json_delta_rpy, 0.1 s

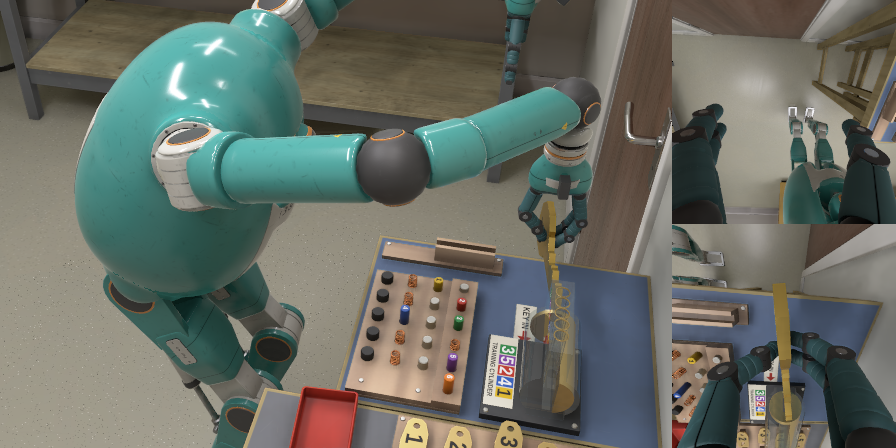R 592 -109 84, 2 -2 -100, 99 14 2, 3, tips 0 -11 145, 12 9 146, -12 9 146. L 495 223 203, 0 0 -100, 0 -100 0, 126, tips 0 75 145, 12 -74 147, -12 -74 147. Base. Camera 492 -1180 974, -17 74 -65, 98 22 0

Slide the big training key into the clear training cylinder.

{"right": {"position": {"x": 4.8, "y": -0.4, "z": -8.7}, "rotation": {"roll": 0.1, "pitch": -0.1, "yaw": -2.2}, "grip": 0.00}}
